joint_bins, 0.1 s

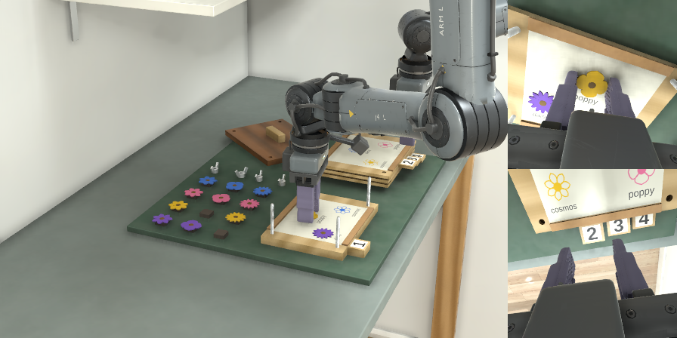R joints -40 19 -21 126 2 -83 26, 168 -181 111, 0 0 -100, 1 -100 0, 46. L joints -13 7 -36 97 15 -82 30, 281 79 40, 0 1 -100, 15 -99 -1, 35. Torso joints 741. Base. Camera -207 1351 737, 39 -83 -41, -91 -42 -1

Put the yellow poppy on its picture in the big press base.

128 128 128 128 128 128 128 126 128 128 128 128 128 128 128 135 128 128 128 128
